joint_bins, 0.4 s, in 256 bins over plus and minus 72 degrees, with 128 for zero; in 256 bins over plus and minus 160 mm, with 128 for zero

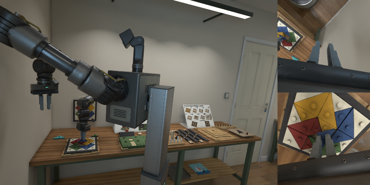R joints 78 5 -110 76 -66 -7 77, 516 -61 876, 1 0 -100, -100 9 -1, 10. L joints 135 43 -120 127 -73 27 152, 420 301 1218, 0 0 -100, 29 96 0, 19. Torso joints 863. Base. Camera -300 767 1434, 39 -91 -14, -91 -41 8

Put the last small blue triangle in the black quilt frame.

125 125 127 123 130 127 127 1 128 128 128 128 128 128 128 45 128 128 128 128
